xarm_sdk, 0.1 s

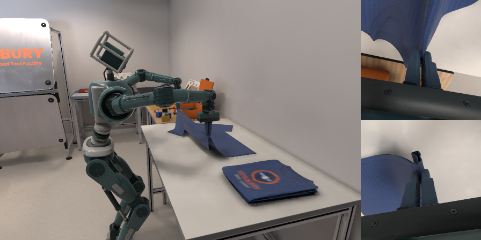R 514 -320 156, 1 1 -100, -100 1 -1, 5. L 519 304 157, 3 0 -100, -100 1 -3, 5. Base. Camera 42 -1416 581, 27 92 -28, 96 -28 -1
right.set_servo_cartesian([513.7, -320.5, 155.7, -179.3, 0.4, -90.5])
right.set_gripper_position(40)
left.set_servo_cartesian([519.3, 304.4, 156.5, -178.5, 0.0, -90.4])
left.set_gripper_position(35)
base.move(0.0, 0.0, 0.0)

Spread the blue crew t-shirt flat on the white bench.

right.set_servo_cartesian([523.7, -321.0, 177.7, -178.3, 0.0, -90.4])
right.set_gripper_position(52)
left.set_servo_cartesian([529.5, 304.4, 179.3, -177.6, 0.3, -90.4])
left.set_gripper_position(49)
base.move(-0.2, 0.1, 0.0)
